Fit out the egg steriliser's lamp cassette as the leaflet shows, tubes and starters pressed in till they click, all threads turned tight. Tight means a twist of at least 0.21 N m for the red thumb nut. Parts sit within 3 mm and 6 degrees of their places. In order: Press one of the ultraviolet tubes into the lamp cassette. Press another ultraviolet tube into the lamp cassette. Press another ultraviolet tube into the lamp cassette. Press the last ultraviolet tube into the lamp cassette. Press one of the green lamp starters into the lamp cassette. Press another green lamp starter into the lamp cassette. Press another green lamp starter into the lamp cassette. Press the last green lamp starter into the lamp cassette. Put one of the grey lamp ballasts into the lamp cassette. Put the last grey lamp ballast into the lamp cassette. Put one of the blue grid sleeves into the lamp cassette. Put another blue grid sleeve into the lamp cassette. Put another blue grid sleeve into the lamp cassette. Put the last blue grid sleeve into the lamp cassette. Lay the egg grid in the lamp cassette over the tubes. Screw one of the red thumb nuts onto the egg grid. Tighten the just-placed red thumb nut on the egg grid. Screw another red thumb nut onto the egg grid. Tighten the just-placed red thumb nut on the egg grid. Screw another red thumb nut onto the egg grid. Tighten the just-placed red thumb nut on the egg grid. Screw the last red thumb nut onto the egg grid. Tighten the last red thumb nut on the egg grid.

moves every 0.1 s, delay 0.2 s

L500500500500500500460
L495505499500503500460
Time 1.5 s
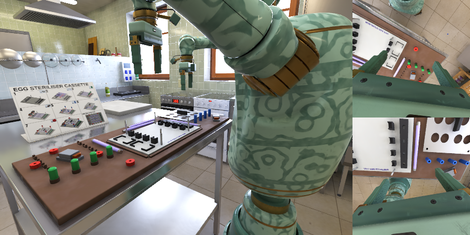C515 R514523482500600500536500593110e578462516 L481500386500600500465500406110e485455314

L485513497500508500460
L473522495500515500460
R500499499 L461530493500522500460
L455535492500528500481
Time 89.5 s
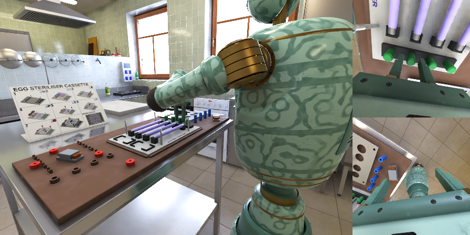C515 R585530529500600500599500513110e657473515 L503562478499600501420499560035e484523409

L463486472499511500500
L454490465500513500500e476501463
L450494461500515500500e478506458
L449496460499517500500e481506457
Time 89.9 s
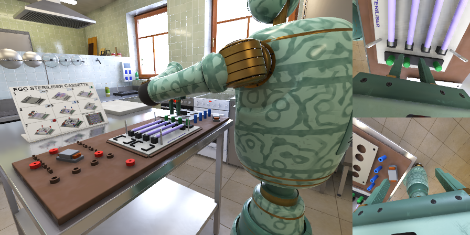C515 R585530529500600500599500513110e657473515 L495554470499600500426499567035e477517403

L449498460499518500500e484502458
L449500460499518500500e486499458
L449500461500519500500
L449501461500519500500
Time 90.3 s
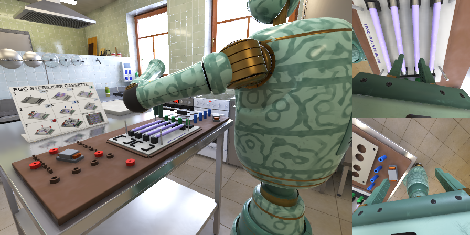C515 R585530529500600500599500513110e657474515 L475552453500600500444499583035e470519385

L449501461500519501500e494500465
L449502460499519501500
L449502460499520501500
L449503461500520500500
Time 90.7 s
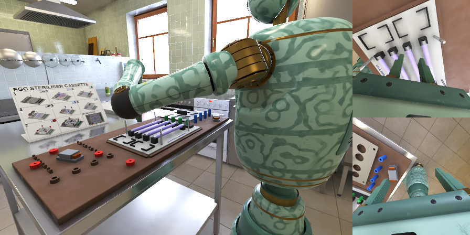C515 R585530529500600500599500513110e657474515 L454552436500600501468499595035e467520369

L449503462500519501500
L449504461500518501500
L449505461500517501500e501500492
L449505462500517501500
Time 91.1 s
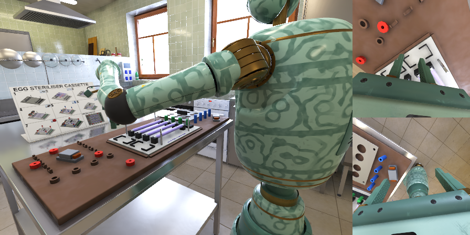C515 R585530529500600500599500513110e657474515 L434553419500600500495500600035e467521359

L450505463500515501500
L454506465499514501500
L464505473499511501500
L475503481500507501500
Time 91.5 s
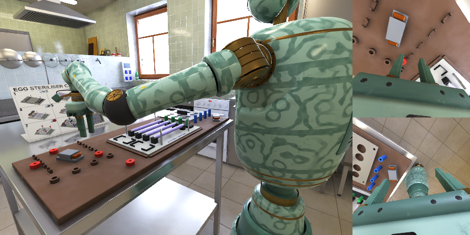C515 R585530529500600501599500513110e657473515 L413555402500600501519499598035e467520358

L487501490
hold
hold
L500500501
